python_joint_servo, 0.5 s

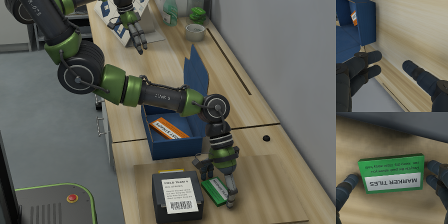R joints 12 19 59 -40 -64 -102, 569 -389 28, -1 0 -100, -25 97 0, 100, tips 0 -59 146, 12 58 147, -12 58 147. L joints 21 -6 103 8 -88 -100, 460 239 133, 26 -68 -68, 0 70 -71, 30, tips 0 24 145, 12 -23 147, -12 -23 146. Torso joints 716. Base. Camera 222 -1193 922, 19 78 -60, 98 -21 3
right.servo_j([0.208, 0.326, 1.022, -0.697, -1.109, -1.787])
right.gripper.move(0.100)
right.move_thumb(0.000, -0.059, 0.146)
right.move_index(0.012, 0.058, 0.147)
right.move_middle(-0.012, 0.058, 0.147)
left.servo_j([0.363, -0.107, 1.801, 0.139, -1.530, -1.746])
left.gripper.move(0.030)
left.move_thumb(0.000, 0.024, 0.145)
left.move_index(0.012, -0.023, 0.147)
left.move_middle(-0.012, -0.023, 0.146)
torso.move(0.716)
base.move(0.000, 0.000, 0.000)

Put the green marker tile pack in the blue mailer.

right.servo_j([0.210, 0.330, 1.005, -0.702, -1.096, -1.778])
right.gripper.move(0.092)
right.move_thumb(0.000, -0.056, 0.146)
right.move_index(0.012, 0.055, 0.147)
right.move_middle(-0.012, 0.054, 0.147)
left.move_middle(-0.012, -0.024, 0.146)
